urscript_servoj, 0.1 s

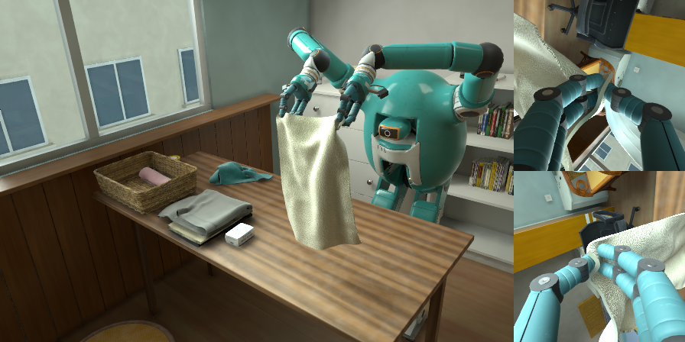R joints 150 57 -115 95 75 -51 -95, 672 -110 1206, 84 5 -54, -54 12 -83, 0, tips 0 -10 147, 12 6 147, -12 5 147. L joints 140 52 -95 85 -108 69 82, 680 88 1226, 82 5 -57, 55 19 81, 0, tips 0 10 145, 12 -4 146, -12 -3 146. Torso joints 436. Base. Camera 1610 655 1557, -66 -63 -40, -67 74 -6
servoj([2.6249, 0.9995, -2.0008, 1.6533, 1.3107, -0.8880, -1.6646]) # right
rq_move(255) # right
set_thumb([0.000, -0.010, 0.147]) # right
set_index([0.012, 0.006, 0.147]) # right
set_middle([-0.012, 0.005, 0.147]) # right
servoj([2.4510, 0.9040, -1.6666, 1.4893, -1.8773, 1.1971, 1.4280]) # left
rq_move(255) # left
set_thumb([0.000, 0.010, 0.145]) # left
set_index([0.012, -0.004, 0.146]) # left
set_middle([-0.012, -0.003, 0.146]) # left
set_torso([0.436])
set_base([0.000, 0.000, 0.0000])

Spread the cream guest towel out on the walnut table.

servoj([2.6370, 0.9625, -2.0082, 1.6062, 1.3123, -0.9131, -1.7526]) # right
set_thumb([0.000, 0.007, 0.139]) # right
set_index([0.012, -0.007, 0.141]) # right
set_middle([-0.012, -0.008, 0.141]) # right
servoj([2.4335, 0.9415, -1.6799, 1.5293, -1.9246, 1.1309, 1.3221]) # left
set_thumb([0.000, -0.001, 0.140]) # left
set_index([0.012, 0.005, 0.143]) # left
set_middle([-0.012, 0.004, 0.143]) # left
